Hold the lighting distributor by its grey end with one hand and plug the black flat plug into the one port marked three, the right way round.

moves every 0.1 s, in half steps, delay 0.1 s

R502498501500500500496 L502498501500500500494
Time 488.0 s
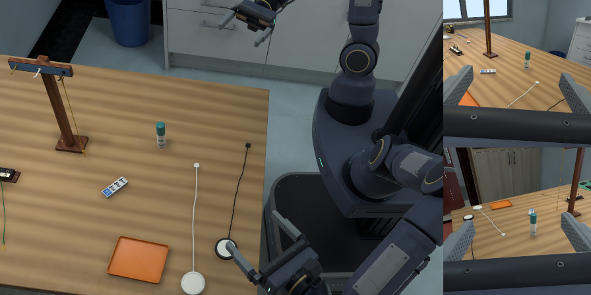C552 R526691503447507416415497553110e612632544 L530694352439507579579503561110e615650352

R494490492501502498500 L504502514497504500500
R481478476504504495492 L505510534496508499488
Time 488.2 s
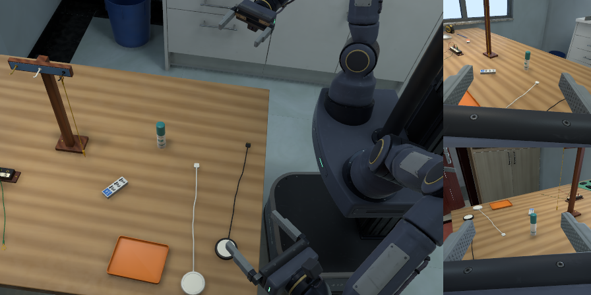C552 R526691503446507416416497554110e612632544 L530694353439507579579503561109e615650352

R467480455507504492500 L506518551493512499500
R452494437511506491489 L507524565491518498494
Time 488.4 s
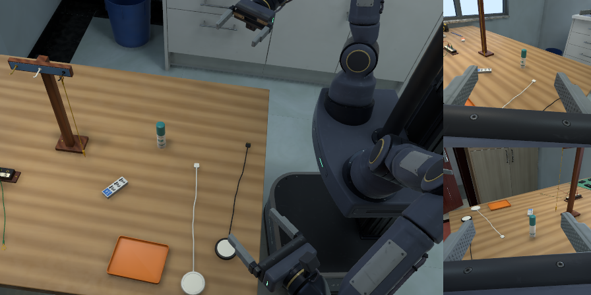C552 R523688499445510417416498555108e613631543 L530696357442509581581503558098e615649352

R441506427512510489500 L508528576490520496500
R440514423511510488496 L508530579487520497494
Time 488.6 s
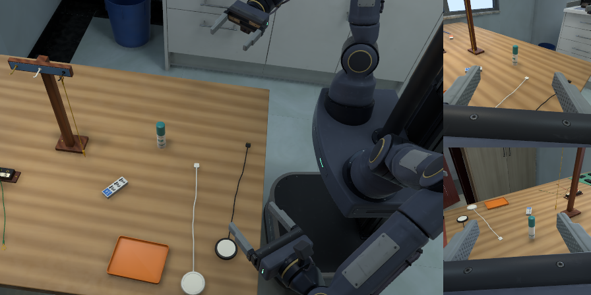C552 R517688491444516419418498557099e612631543 L530699364448512585585504552092e614648353

R441518424511510488500 L511530579487522497500
R440524423512510489496 L509530580488522495494
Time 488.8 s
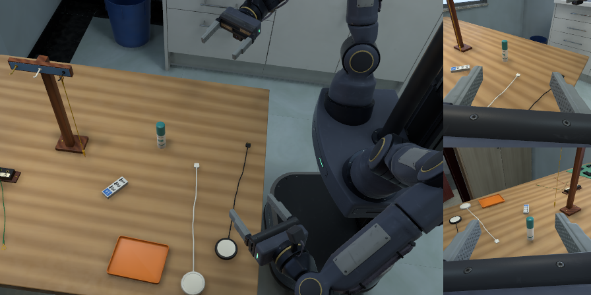C552 R510690483442521421419500559095e608632542 L531702373455517588589506545086e613647355

R441528424512510489500 L509530580490520496500
R443530426511510488496 L509530577489520498494
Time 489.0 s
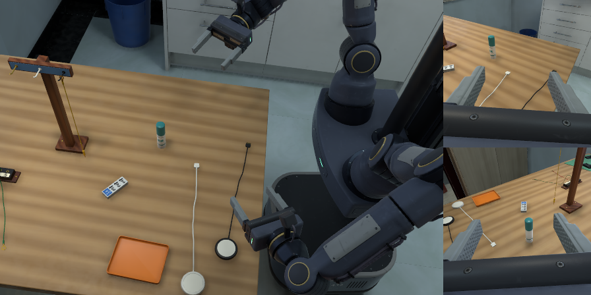C552 R504693475440527424421500562091e602633541 L532706381462521590593506537080e611647356

R441532424513510488500 L511532579489520498500
R441532424513510488496 L508532579489520498494
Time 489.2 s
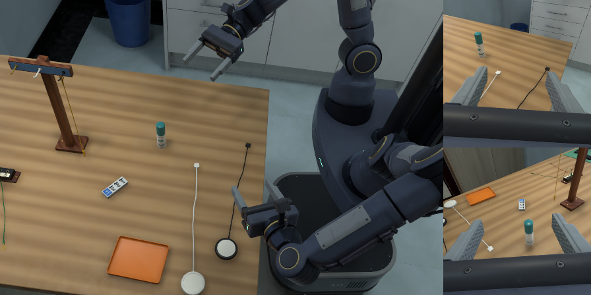C552 R497696466439533428424501565087e594634539 L533709390469525592595507530074e610646357

R441536427512510489500 L508534579488520495500
R443538429512510489497 L509534577488520495494
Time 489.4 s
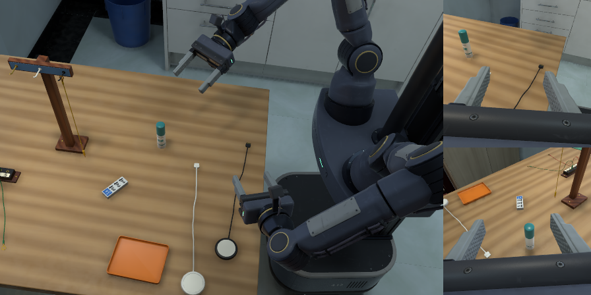C552 R491700458439539431426502567083e586636535 L533713398476529593597507523068e607646358

R443540429511510488500 L511532576489520498500
R443540429509510489496 L509532575489520498494
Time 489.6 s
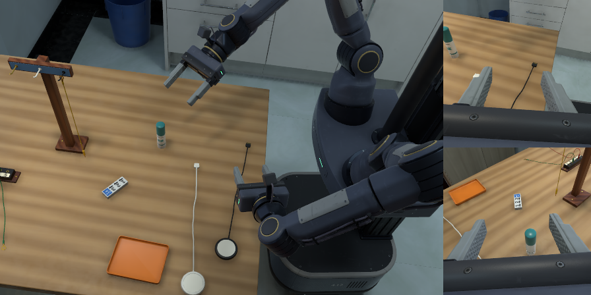C552 R484704450438545435428502570080e579639529 L534717407484533593599506515062e604647358

R443544431511510491500 L509534575490518496500
R442546430512508489496 L509536577490518496493e460516503
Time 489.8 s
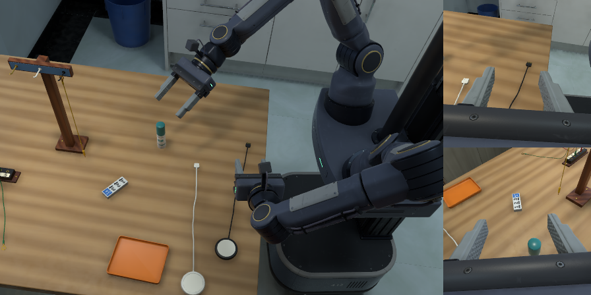C552 R478709443438549439431502572076e574640518 L535721415491537592600505507056e601647359

R445546433511508491500 L509536572489518498500
R446552431511508491500 L509536575489518498500
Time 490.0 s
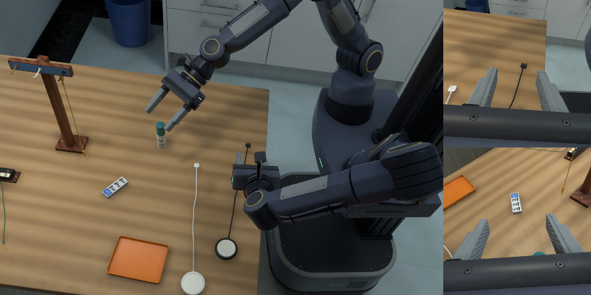C552 R472714435439554443433502574072e571643502 L536725423498540592600504501049e597649359

R448556438511510491500 L509536572491516498500
R451556441509508492500 L507536565491514498500
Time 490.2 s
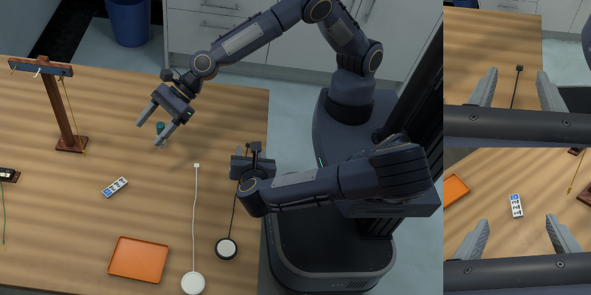C552 R466720428439559447435501576072e568649488 L536729431504544590600503494049e592651361

R455558445508506494500 L507534559491514498500
R459560453507506492497 L506532553493512499497
